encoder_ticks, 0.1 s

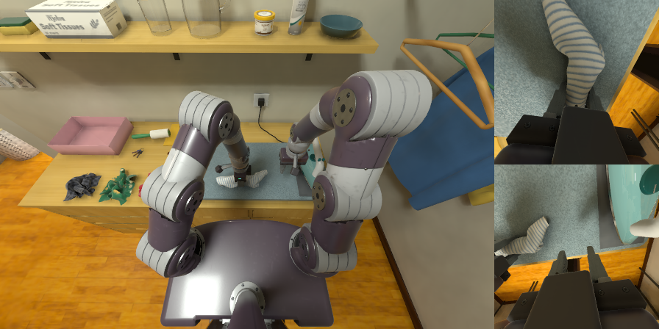R joints -3 27 -13 137 0 28 4, 369 -172 1043, 0 0 -100, 1 -100 0, 40. L joints -27 36 12 115 0 17 -62, 373 29 936, 0 0 -100, -100 0 0, 38. Torso joints 778. Base. Head 0 57. Camera 12 0 1640, 54 0 -84, 0 -100 0
2009,2358,1902,3604,2043,2372,2088,40,1738,2463,2181,3352,2044,2241,1339,38,778,0,0,2048,2049,2700

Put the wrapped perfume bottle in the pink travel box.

2016,2351,1902,3609,2043,2374,2081,40,1739,2447,2176,3360,2045,2254,1337,28,778,0,0,2048,2049,2700
